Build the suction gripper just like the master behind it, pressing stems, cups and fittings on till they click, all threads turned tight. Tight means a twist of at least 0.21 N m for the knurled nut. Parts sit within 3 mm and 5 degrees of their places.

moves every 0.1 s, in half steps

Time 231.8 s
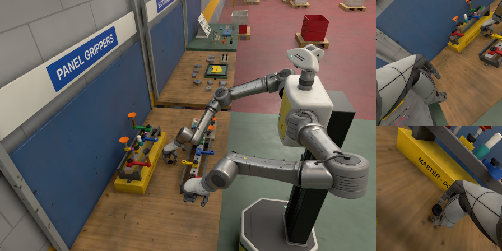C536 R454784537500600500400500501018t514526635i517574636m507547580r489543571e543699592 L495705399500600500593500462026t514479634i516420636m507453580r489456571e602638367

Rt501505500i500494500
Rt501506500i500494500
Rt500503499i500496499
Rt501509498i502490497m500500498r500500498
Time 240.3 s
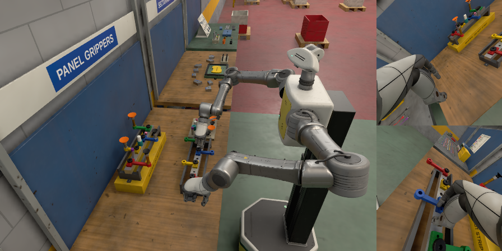C536 R507760545499600500467500406017t514525634i517569634m507547580r489543571e564687639 L495705399500600500593500462026t514479634i516420636m507453580r489456571e602638367

R486500469501462498500i499505501
R467500481501462498500i499506501
R453500494500462500500i499508502
R445496512502464501500i498508501
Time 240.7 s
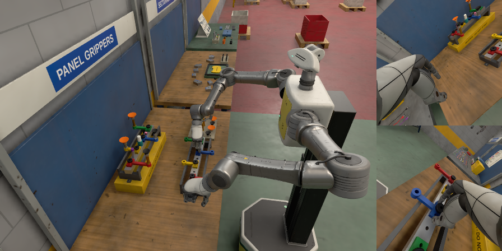C536 R501760541499600500494500400023t514525634i517581636m507547580r489543571e556684630 L495705399500600500593500463026t514479634i516420636m507453580r489456571e602638367

R451498525500464500500i498499500
R468498535500464500500
R486498536500464500500i500494499
R511496529500462500500i500495499e489502482
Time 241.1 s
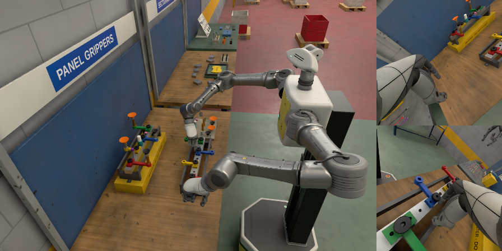C536 R494760547499600500520500402022t514525634i515579635m507547580r489543571e552686624 L495705399500600500593500462026t514479634i516420636m507453580r489456571e602638367

R527496520500462500500i501495499
R541500505501462498500
R541502489503462499500
R531502474503462499500i500505501
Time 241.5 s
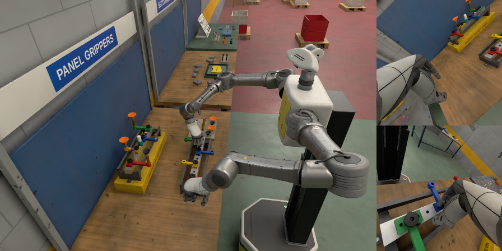C536 R501760548499600500546500411018t514525634i517571634m507547580r489543571e551686622 L495705399500600500593500462026t514479634i516420636m507453580r489456571e602638367

R516502465502462501500i499507502
R492500461500464500500
R474498462500470500500i499506501
R460498473502482501500
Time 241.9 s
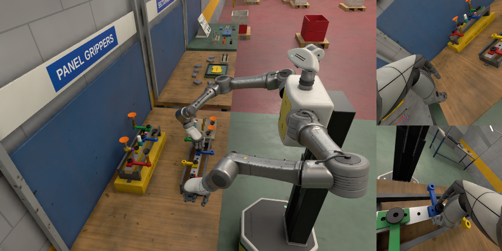C536 R499760540500600499566500425023t514525634i516582636m507547580r489543571e546688611 L495705399500600500593500462026t514479634i516420636m507453580r489456571e602638367

R455500490e474498437
R460498514i500495499e484494460
R473498531i500493499e492496482
R499498541i500493499e503498511
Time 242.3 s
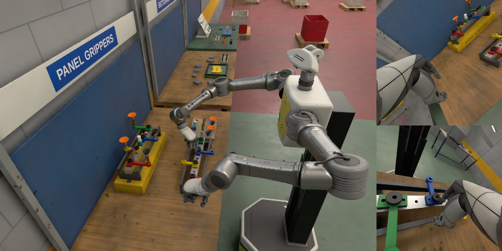C536 R491760542500600500566500425023t514525634i515581635m507547580r489543571e543687603 L495705399500600500593500462026t514479634i516420636m507453580r489456571e602639367

R523498544
R545500530i501496500
R552502509
R546502488i500504501
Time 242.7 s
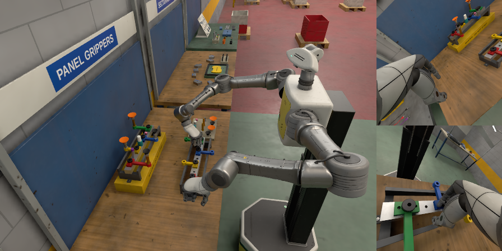C536 R498760548499600500566501425017t514525634i517570634m507547580r489543571e546687612 L495705400500600500593500462026t514479634i516420636m507453580r489456571e602638367

R533500471i500507501
R509500461i499507501
R485500459i499508501
R462498469i498507501e478498446
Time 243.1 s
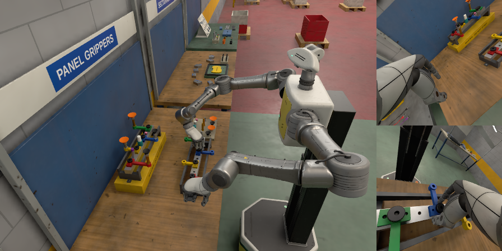C536 R499760540500600500567501426023t514525634i517582636m507547580r489543571e545688610 L495705399500600500593500462026t514479634i516420636m507453580r489456571e602638367

R453500489i498499500
R458500513i499496500
R475498532i500494499
R499498541i500493499
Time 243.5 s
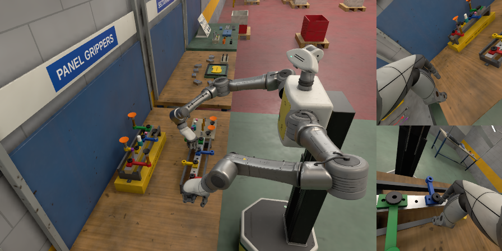C536 R491760542500600500566500425023t514525634i515582636m507547580r489543571e543687603 L495705399500600500593500462026t514479634i516420636m507453580r489456571e602638367

R523498544i501492499
R545500530
R554500510e514500536
R546500488e508496518
